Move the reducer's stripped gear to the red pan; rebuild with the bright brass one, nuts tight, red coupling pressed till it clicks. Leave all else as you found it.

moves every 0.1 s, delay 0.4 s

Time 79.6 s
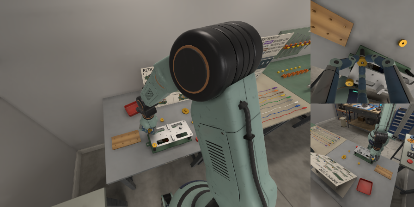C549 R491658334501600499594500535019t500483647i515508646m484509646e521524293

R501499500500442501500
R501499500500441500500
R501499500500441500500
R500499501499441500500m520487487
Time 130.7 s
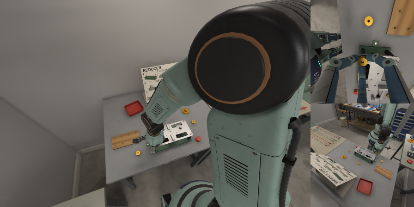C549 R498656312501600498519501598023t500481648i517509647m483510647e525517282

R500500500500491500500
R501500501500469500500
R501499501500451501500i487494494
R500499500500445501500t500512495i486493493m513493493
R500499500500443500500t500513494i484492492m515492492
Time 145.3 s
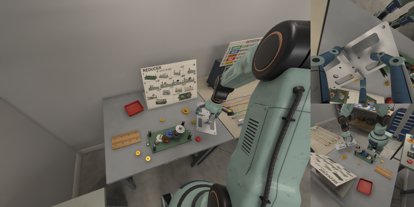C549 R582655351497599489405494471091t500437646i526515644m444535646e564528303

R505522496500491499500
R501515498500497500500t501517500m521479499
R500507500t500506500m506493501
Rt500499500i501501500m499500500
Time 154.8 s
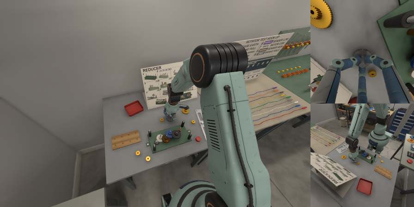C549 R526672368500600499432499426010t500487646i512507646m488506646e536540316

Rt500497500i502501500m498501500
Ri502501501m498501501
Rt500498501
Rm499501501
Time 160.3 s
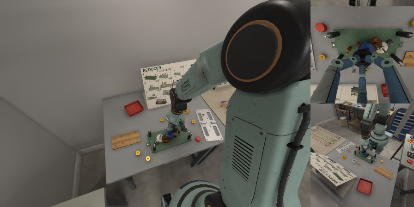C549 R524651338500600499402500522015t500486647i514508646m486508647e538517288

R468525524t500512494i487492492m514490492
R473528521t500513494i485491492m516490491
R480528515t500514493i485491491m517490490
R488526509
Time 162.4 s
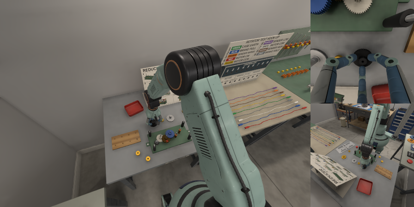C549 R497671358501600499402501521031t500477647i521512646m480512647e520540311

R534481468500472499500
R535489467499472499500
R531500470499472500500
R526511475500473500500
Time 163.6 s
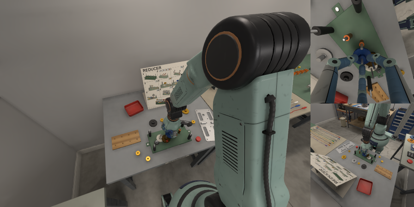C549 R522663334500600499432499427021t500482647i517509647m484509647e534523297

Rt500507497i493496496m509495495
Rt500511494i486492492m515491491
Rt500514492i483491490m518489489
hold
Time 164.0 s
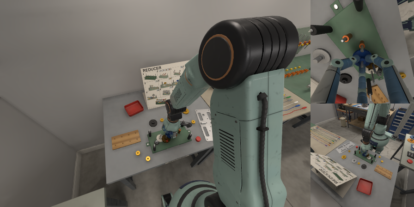C549 R522665334500600499433500426015t500485648i514508647m487508648e534524298

R500499500t500513493i485491491
R500493500t500509496i490494495m512492493
R500486500
R500482500
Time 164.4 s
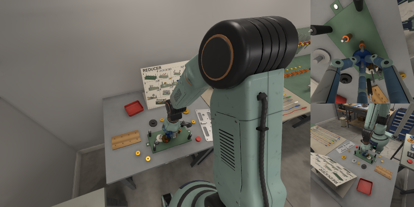C549 R522665334500600499432500426013t500486647i513508646m488507647e534524298

R500481500
R500482500
R500485500
R500492500
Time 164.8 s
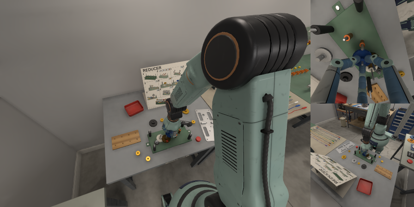C549 R522662334500600499432500426013t500486647i513508646m488507647e534522295

hold
hold
R497497508
R493494518
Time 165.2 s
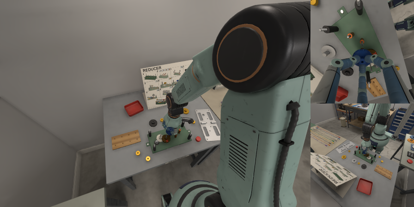C549 R522654334500600500432500426013t500486647i513508646m488507647e536518289

R488495530
R484497540
R482501545
R481505546
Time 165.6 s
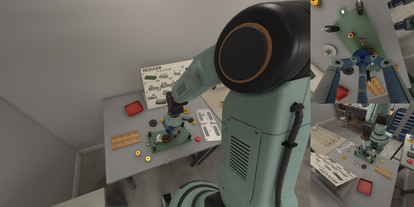C549 R521653335500600499432500426013t500486647i513508646m488507647e536518289

R482510545i489494494m512491492
R482516544
R484523540t500511495i487493493m514490491
R486528536t500513494i485492492m516489490
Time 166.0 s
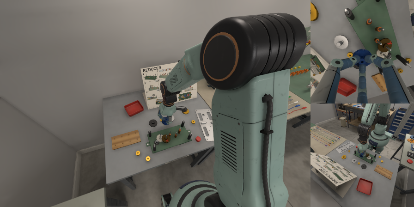C549 R515652352500600499432499426013t500486647i513508646m488507647e533524297

R490530524t500513493i485491491
R494529513
R498524505
R500516502t500510496i489493494m513492493
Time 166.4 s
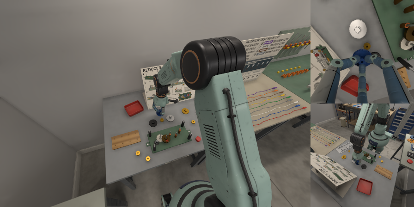C549 R507659371500600498432499426013t500486647i513508646m488507647e528537311

R501508500500501500500t500503499i496498498m504497498
Rt500499500i501501500m499500500
Rt500497500i503502500m497502500
Rt500495500i504502500m496502500
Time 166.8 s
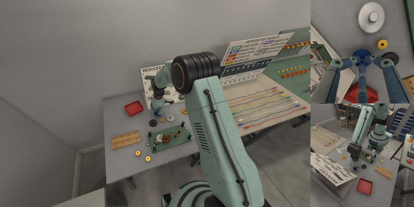C549 R504671378500600499432499426013t500486646i513507646m488507647e525548319

Rt500493499i506504500m493504499
Ri504502500m495503499
Rt500497500m497502500
hold
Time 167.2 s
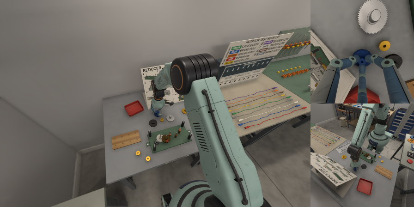C549 R505673378500600499432499427017t500484647i515509646m486508647e525549320

hold
R500492499t500502499i497499499m503498499
R500484497500502500500t500501500i500500501m501500500
R503479487500510500500
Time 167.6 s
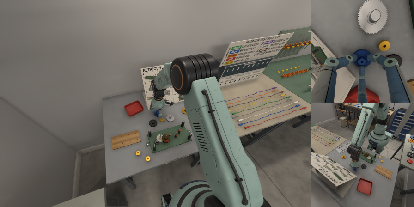C549 R505673378500600499432499427030t500477646i519511646m480511646e525549320

R506476476500517499500
R507474467500519499500
R508473461500520500500
R510475458499520500500i500500499
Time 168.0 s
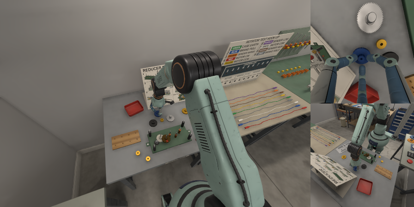C549 R505668377500600499429499429027t500478646i519511646m481511646e525547318

R510478457499520500500
R510483455499520500500
R511488454499520500500
R511496454499520500500
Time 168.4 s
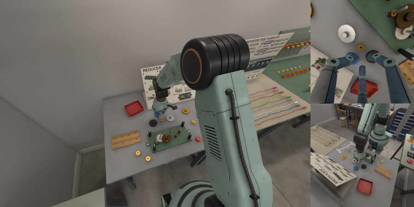C549 R508657362500600500412500453028t500478647i519511647m481511647e528533307

R510506456499520500500
R508519464499520500500
R505528475500519500500
R503529487500518500500
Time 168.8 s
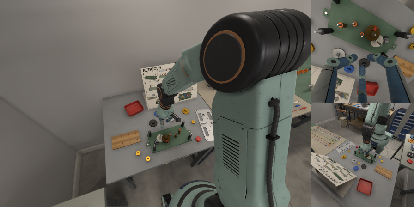C549 R513650342500600500402500482028t500478647i519511646m481511647e532521293

R501525496499514500500t500505500i496498500m504497500
R500520499499508500500
R500514500t500505500m505497500
R500508500t500505500i496498500m505497500
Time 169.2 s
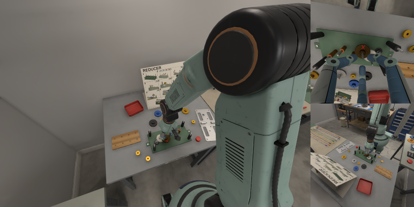C549 R516659328500600500401500512028t500478647i519511646m481511647e533519289

Rt500505500i496498500m505497500
Rt500505500m505497500
Rt500500499i496498500m500500499
Rt500502499i499499500m503498499
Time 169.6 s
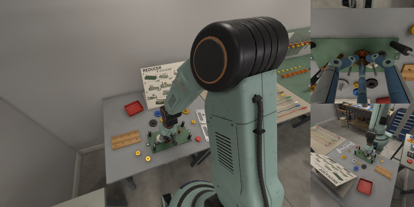C549 R516667327500600499403500522019t500483647i516509646m485508647e530524296

Rt500507497i493496497m510494495
R500500500t500513494i488493492m516491491
Rt500515493i485491490m519489489
Rt500514493
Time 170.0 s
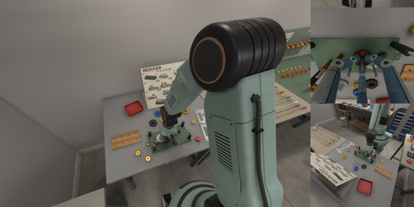C549 R516667327500600499402500522014t500485647i513508647m487508647e530524297

R500497500t500511495i489493494m515492492
R500490500t500510495m514492492
R500482500i488492493
R500476499t500509496i489493494m512493493
R500475499t500510495i488493493m514492492
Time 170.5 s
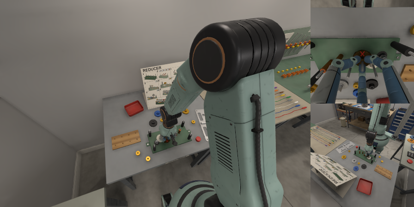C549 R516667327500600499402500522011t500487647i512507646m488507647e530524296

R500478500t500512494i486492492m515491491
R500483500t500513493i485491490m517490489
R500491500
hold
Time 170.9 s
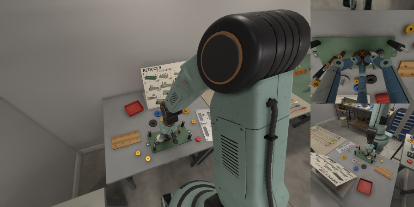C549 R516660327500600499402500522011t500487647i512507646m488507647e532520291

hold
hold
R494497506
R488494513
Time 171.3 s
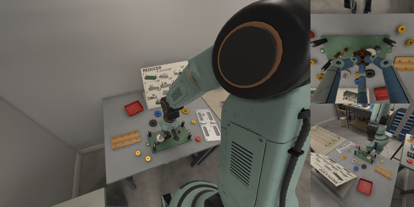C549 R516653327500600499402500522011t500487646i512507646m489506647e534517286

R480491521
R473490529
R470490533
R469490534
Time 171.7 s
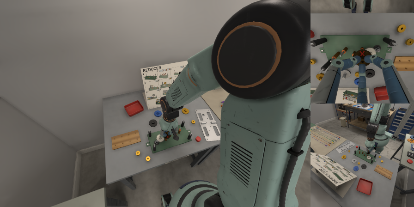C549 R514653329500600499402500522011t500487646i512507646m489506647e533517286

R468491534
R468492535
R468494535500500500500
R468496534
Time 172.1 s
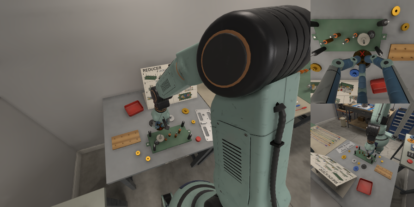C549 R503648342500600499402501522011t500487646i512507646m489506647e528521292

R468499534
R468501535501500500500
R468504535
R468507535
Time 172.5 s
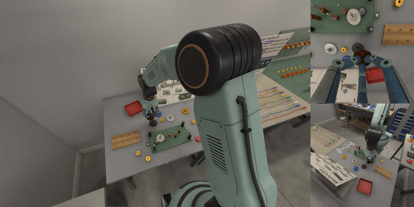C549 R490646356501600498402501522011t500487646i512507646m489506647e522527298

R469512534
R471516531
R475520527
R481521521
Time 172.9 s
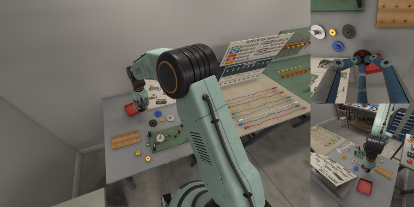C549 R476646372501600498402502522011t500487646i512507646m489506647e514540308

R489518513
R495513506
R499506502
R500501501
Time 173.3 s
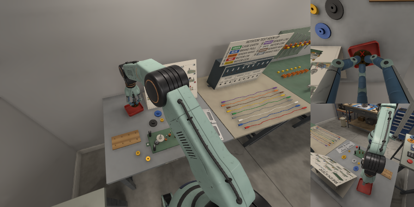C549 R464653385501600498402502522011t500487646i512507646m489506647e506559317

R500500500
hold
R500500500500501500500
R500506501500505500500
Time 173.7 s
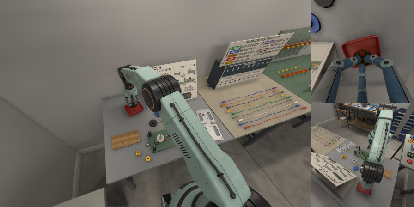C549 R460659389501600499402501522011t500487646i512507646m489506647e503568320

R501513502500510500500
R501517502500510500500i484491490m516491490
R501516501500507500500
R501516500
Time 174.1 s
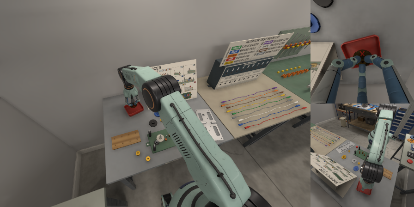C549 R460660389501600499403501523011t500487646i512507646m489506647e503568320

R500514500
R500513500
R500511500
R500506500
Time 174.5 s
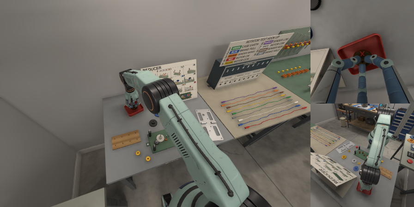C549 R461667389501600498406502535011t500487646i512507646m489506647e503572321

hold
hold
R500500500
R500499500t500510495i487494493m512493493
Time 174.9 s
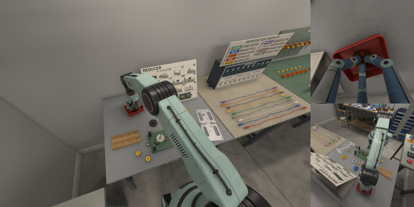C549 R461672390501600499406501535011t500487646i513507646m489506646e502576322

Rt500503499i496498498m504498498
Rt500499500i501500500m499500500
Rt500497500i503501500m498501500
Rt500495500i504502500m496502500
Rt500492499i507504500m493504499
Rt500494500i504503501m494503500
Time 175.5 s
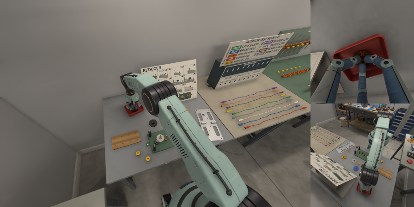C549 R461672389501600499406501535011t500487647i513508646m489507647e502575322

Ri502501500m496502500
hold
hold
R500492500
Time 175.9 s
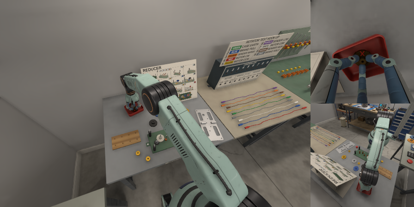C549 R461672389501600499406501535024t500480646i518510646m483510646e502575322

R501483500
R505480499
R511481496
R523477494
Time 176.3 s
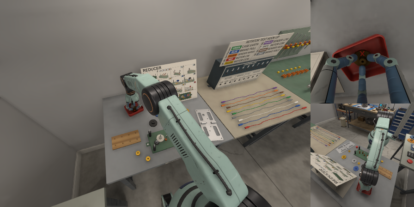C549 R461672389501600498406501535028t500478647i519511646m481511647e502575322

R534475491
R541476490
R544479491
R546483492
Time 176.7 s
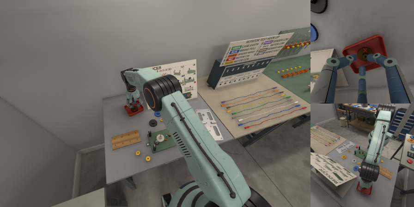C549 R466662388501600499406501535028t500478647i519511646m481511647e506564320

R547486492
R548490493
R549493495
R549497496
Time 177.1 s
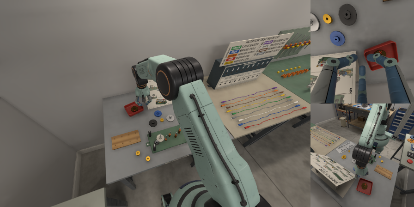C549 R483653384500600499406501535028t500478647i519511646m481511647e514550317

R550500497
R550503499
R550506500
R548509501
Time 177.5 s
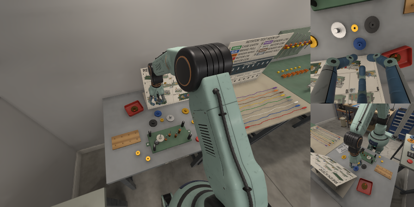C549 R504649381500600499406501535028t500478647i519511646m481511647e526540313

R548512501
R547515503
R546518505
R542519506501500500500
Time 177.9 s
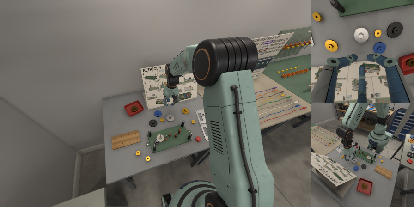C549 R526651381500600499406501535028t500478647i519511646m481511647e536536312

R536519506
R524515505
R513513503
R505507501
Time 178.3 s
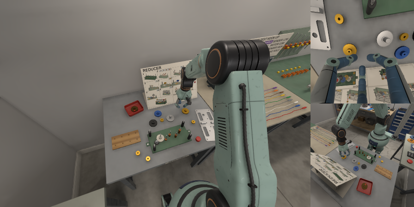C549 R547658382500600499406500535028t500478647i519511646m481511647e546538316

hold
hold
hold
R500506501
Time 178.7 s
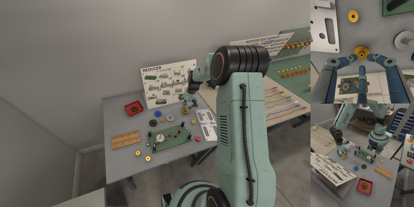C549 R556664384500600499406500535028t500478647i519511646m481511647e552543319

R500512501
R500515501
R500515500t500505500i496498500m504498500
R500513500
R500510500t500505500m504497500
